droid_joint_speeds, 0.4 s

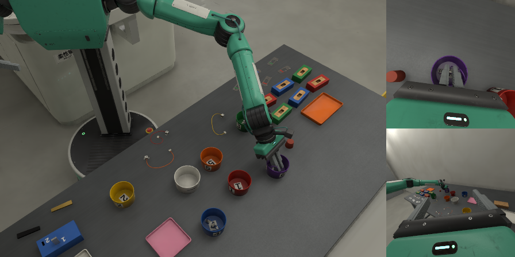R joints 41 25 -16 119 -90 63 -21, 548 -54 414, 23 97 -7, 97 -23 1, 110. L joints 51 70 -64 66 -124 49 50, 629 764 35, 40 39 -83, 69 -72 -1, 9. Torso joints 693. Camera 1259 443 1010, -65 2 -76, 5 100 -1

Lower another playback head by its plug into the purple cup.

[0.00, 0.00, 0.00, 0.00, 0.00, 0.00, 0.00, 0.00, 0.01, -0.01, 0.00, -0.01, 0.00, 0.01, -0.01, 0.78, 0.000]
